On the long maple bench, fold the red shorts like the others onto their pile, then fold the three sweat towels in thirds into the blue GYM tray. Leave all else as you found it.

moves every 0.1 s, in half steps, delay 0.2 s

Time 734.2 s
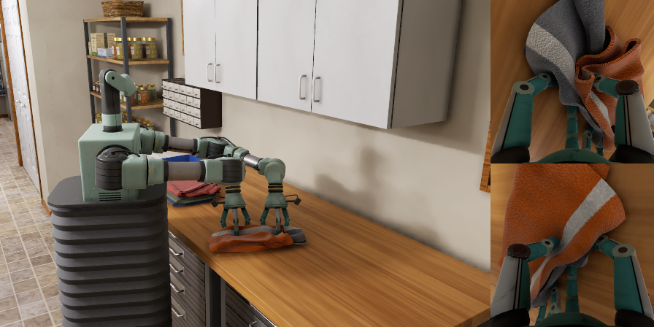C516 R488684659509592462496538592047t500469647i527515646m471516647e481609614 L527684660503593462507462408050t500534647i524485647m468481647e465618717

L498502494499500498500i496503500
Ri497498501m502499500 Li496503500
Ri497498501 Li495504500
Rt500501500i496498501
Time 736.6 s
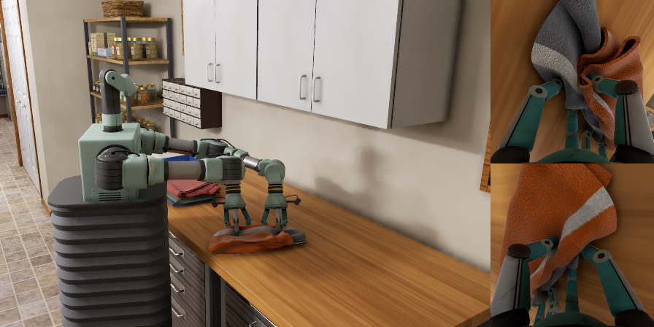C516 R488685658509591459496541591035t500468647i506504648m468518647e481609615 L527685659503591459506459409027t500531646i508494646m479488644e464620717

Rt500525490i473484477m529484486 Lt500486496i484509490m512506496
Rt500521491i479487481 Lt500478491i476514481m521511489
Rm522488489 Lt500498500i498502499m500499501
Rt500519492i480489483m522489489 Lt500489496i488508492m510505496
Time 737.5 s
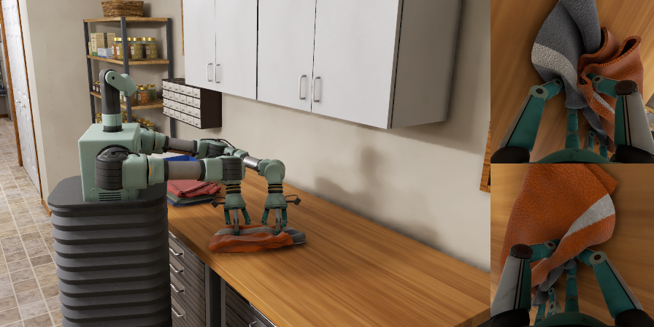C516 R488685658509591459496541591020t500474645i498499643m477512644e481609615 L527685659503591459506459409028t500532647i508494647m479488646e464620718

hold
Lm523511487
Rt500519492
Lt500477491
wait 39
R494498499 L497496500
R496492498 L496492498
R496484498 L496484498
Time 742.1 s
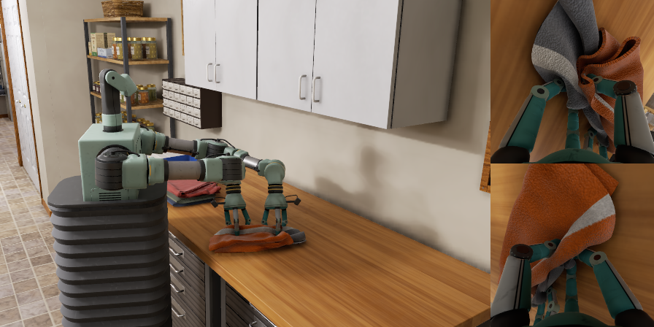C516 R489685658509591459496541591020t500475645i498499643m476512644e481609615 L527685659503591459506459409022t500530646i507496646m482492644e464620717

R498480497t500519492i480488483 L496478498t500498500i498502500m499497502
R498476497m523489489 L495474496t500490497i489508493m509503498
R499474496t500519492 L495472496t500481492i480513484m518509491
R498472494 L495472493t500496499i497504498m501500500
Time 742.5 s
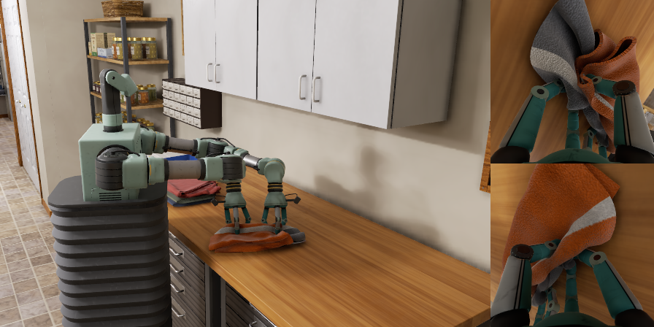C516 R489683657509591459496541591020t500476645i497499643m476511644e481607615 L526683658503591459506459409022t500530647i506495646m482492644e464619718

R498472494i480488482 L495472493t500488496i487509492m510505496
R497472492t500519491m523489488 L497472492t500480492i479514484m519509490
R499472491i479488482 L497472492t500475489i474518478m524513485
R498474490 L498472490t500497499i498504499m500499501
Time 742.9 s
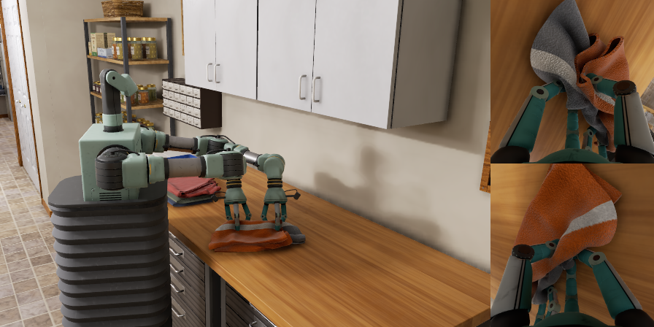C516 R489678657509591459496541591019t500476645i497498643m477511645e481604613 L526678658503591460506459409025t500531647i507494647m481490645e464616719

R499474491 L498474490t500489496i489509492m508503497
R499474491t500520491m524489488 L498474490t500481492i480514484m517508492
R499474491 L497474492t500475489i475518479m523513486
R497474492 L497472492
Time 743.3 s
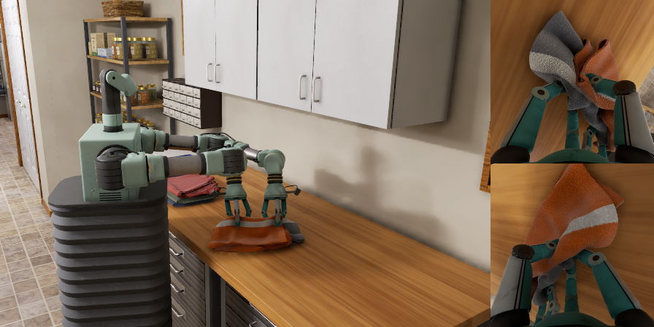C516 R489674656509591460496541591020t500476645i497498643m477511645e482600612 L526674657503591460506459409023t500530647i505493647m483491645e465613719

R497474492 L497472492t500498499i499504499m498497502
R497474492 L497472492t500489496i491509493m507501498
R497474492 L498472494t500481492i482515485m516507492
R497472495 L497472495t500475489i477518479m522512486
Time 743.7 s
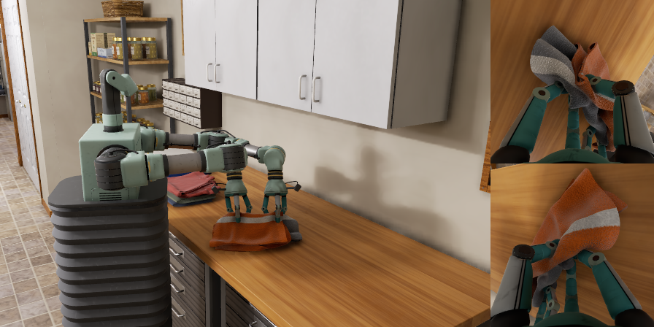C516 R489669654509591460496541591020t500476646i497499643m476511645e482597610 L526669655503591460506459409018t500528647i503494646m486494643e465611718

R497472495 L497472495t500476490m521511488
R497472495 L497474495i478517480
R497474495 L498472497
R497474495 L498472497
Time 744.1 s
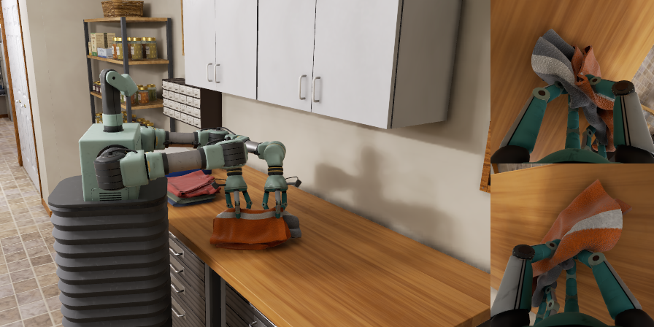C516 R489665654509591460496541591020t500476646i497499643m476511645e483593609 L526665654503591460506459409016t500528646i503494645m487495642e466608718

R497474495 L498472497t500494498i496507497m502499501
R497478495 L498478497t500486494i487512489m512504495
R498482497 L498482497t500477490i478517480m520510488
L499488498m521511487
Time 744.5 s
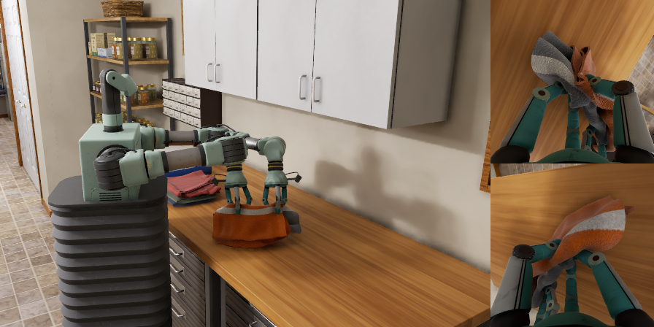C516 R489660653509591459496541591020t500476646i497499643m476511645e482590608 L526660654503591460506459409017t500528647i503494645m487495643e466605718

hold
R496496498 Lm520509488
Lt500493498i496507497m503499501
Lt500485494i487513489m512504495
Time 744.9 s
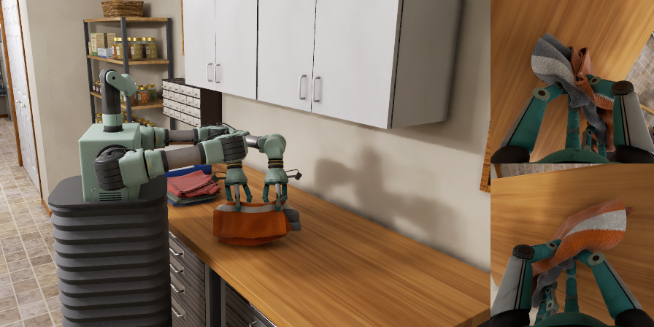C516 R490658653509591460496541591020t500476646i496499643m476511645e482588608 L526658654503591460506459409016t500527647i502494645m487495643e466604718

Lt500477489i478518480m521510487
Lt500475489
Lt500476489m521510487
hold
hold
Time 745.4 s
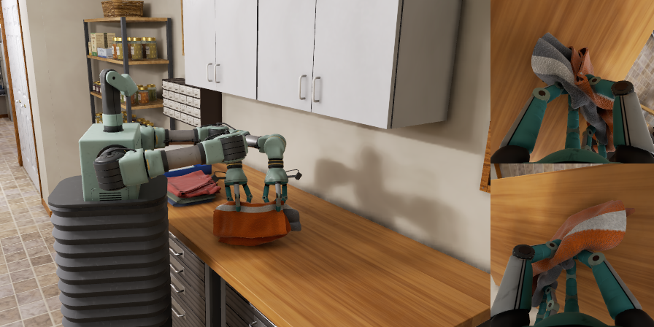C516 R490658653509591459496541591020t500476646i496499643m476511645e482588608 L526658654503591460506459409015t500527647i502494645m487495643e466604718

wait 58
R496492498 L496492498
R496486498 L496486498
R498476497 L496476498
R499470498499500498500 L496470498
R499464498 L496464498
R497464500 L497464500497500500500
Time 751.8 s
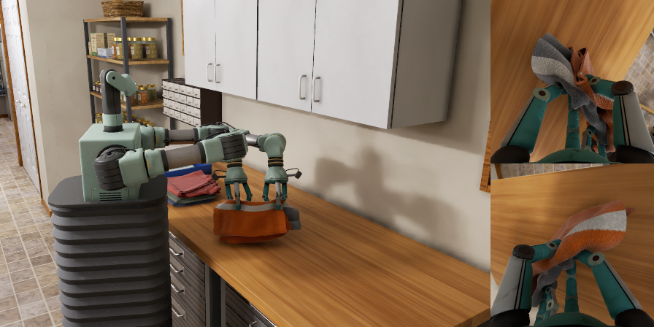C516 R490656653509591459496541591020t500476646i496499643m476511645e482587608 L526656654503591460506459409015t500527647i502494645m487495643e466602718

R496464498 L497464500
R499466498 L497466502498498501500
R499466498500496500500 L498466504500496500500
R500468500500494500500 L500466507500492500500
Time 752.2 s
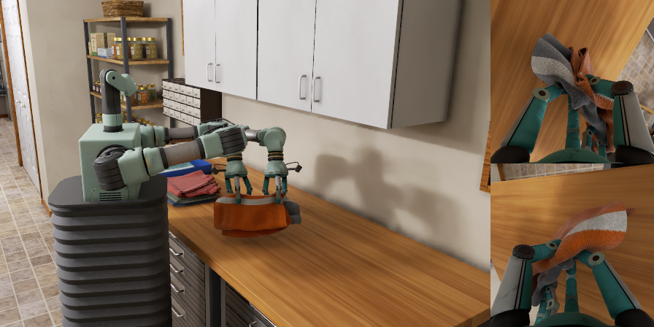C516 R490650653510591459496541591020t500476646i496499643m476511645e481582608 L526650654503591459506459409015t500527647i502494645m488495643e466599718

R500468500500490500500 L500468510500490500500
R503470500500490500500 L500470514500490500500
R504472502500488500500 L501472519500488500500
R507476503500486500500 L502474520500486500500
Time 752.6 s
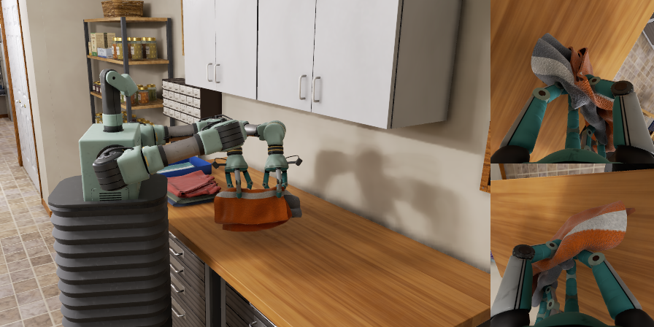C516 R490644653511591460493541591020t500477646i496499643m476511645e480577608 L526644655504591459510459409015t500527647i502494645m488495643e465595720

R507476503499486498500 L502476520500484500500
R507478503499486498500 L502478520500484500500
R505480504500486500500 L502480520500486500500
R507480503500486500500 L500480522500486500500
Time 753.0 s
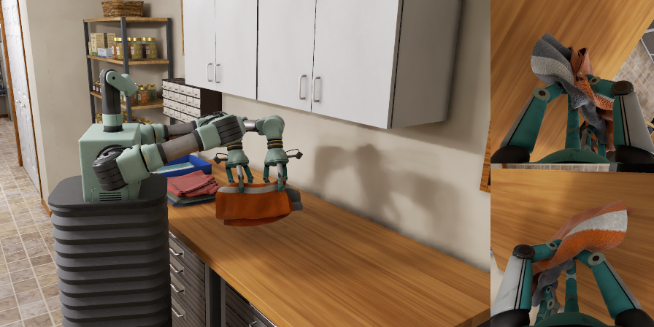C516 R492640654514591461485541590020t500477645i496499643m476511645e479573608 L527640659508591460518459411015t500527647i502494645m488495643e464593723

R507482503500486500500 L500482522500484500500
R507484503500484500500 L502484520500484500500
R507484503500484500500i480487482 L502484520500484500500t500493498i495507497m502499501
R507484503500484500500m525489487 L502484520500486500500t500485494i486513489m511505495
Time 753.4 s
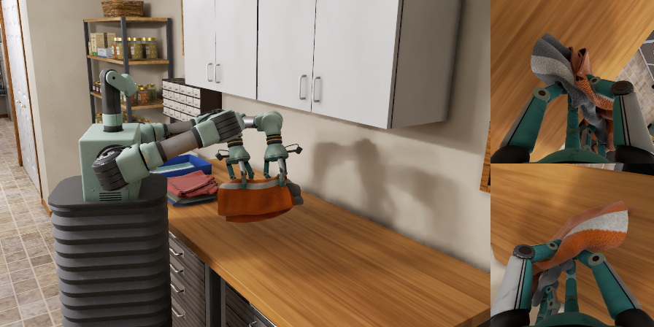C516 R494636655518591462477542588020t500477645i496499643m476511645e478571608 L528636664512591461526459413014t500527647i503494645m489495643e462591726

R507488503500486500500 L501488519500484500500t500477490i478518480m519510488
R507492503500486500500m526489487 L499490520500484500500t500475489i477518479m520511487
R508494501502486499500 L499492520499484498500t500492497i494508496m502501500
R508494501502486499500t500519491 L501494519499486498500t500484493i485513488m511506494
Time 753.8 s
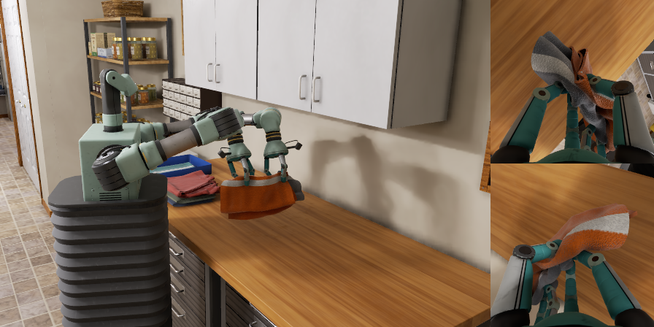C516 R496634656521591464468541585020t500477645i495499643m475510645e477569608 L529634668515591462533459415016t500529647i503493646m489494643e461590729

R506494501500488500500 L500496514500488500500t500476489i476518479m520511487
R503496500500490500500 L501496512500490500500
L499496506
Rt500519491 Lm519510487
